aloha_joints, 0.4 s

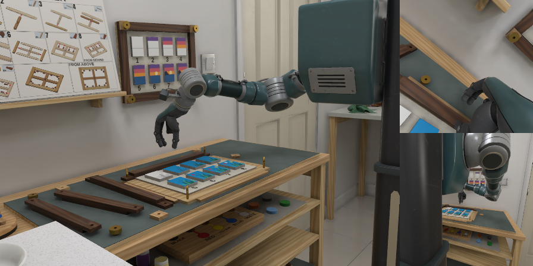R joints 60 8 -71 90 24 -89 68, 568 122 99, 0 0 -100, 100 3 0, 38, tips 15 20 124, 23 73 125, 7 74 125, -10 40 66, -21 39 59. Torso joints 701. Base. Camera -322 891 357, 68 -70 -19, -72 -69 -4
[1.048, 0.138, -1.247, 1.574, 0.426, -1.558, 1.192, 0.40, 0.015, 0.020, 0.124, 0.023, 0.073, 0.125, 0.007, 0.074, 0.125, -0.010, 0.040, 0.066, -0.021, 0.039, 0.059, 0.701, 0.000, 0.000, 0.000]

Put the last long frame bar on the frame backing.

[1.049, 0.132, -1.248, 1.568, 0.425, -1.560, 1.192, 0.39, 0.015, 0.020, 0.124, 0.023, 0.073, 0.125, 0.007, 0.074, 0.125, -0.010, 0.040, 0.066, -0.021, 0.039, 0.059, 0.701, 0.000, 0.010, 0.000]
